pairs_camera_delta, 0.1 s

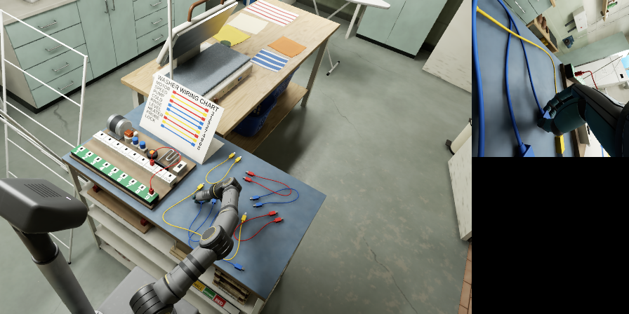R -153 196 1487, -18 36 91, -98 -4 -18, 12, tips 13 26 104, 17 50 105, 4 50 105. Base. Camera 2156, 12 -67 -73

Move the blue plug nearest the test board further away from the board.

position x=+0 y=+0 z=+0 grip=-12 thumb thumb_x=+0 thumb_y=+1 thumb_z=+0 index index_x=+0 index_y=-1 index_z=+0 middle middle_x=+0 middle_y=-1 middle_z=+0 | base forward=+0 left=+0 turn_left=+0.0
